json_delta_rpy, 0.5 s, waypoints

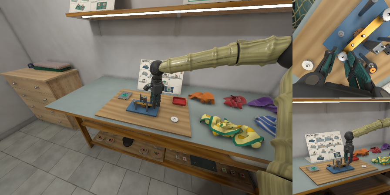R 668 -138 82, 0 1 -100, 100 7 0, 32. Base. Head -7 32. Camera 139 -12 467, 84 -10 -54, -12 -99 0

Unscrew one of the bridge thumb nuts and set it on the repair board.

{"arm": {"position": {"x": -1.0, "y": 1.5, "z": 0.7}, "rotation": {"roll": -0.6, "pitch": 0.5, "yaw": -63.3}}}
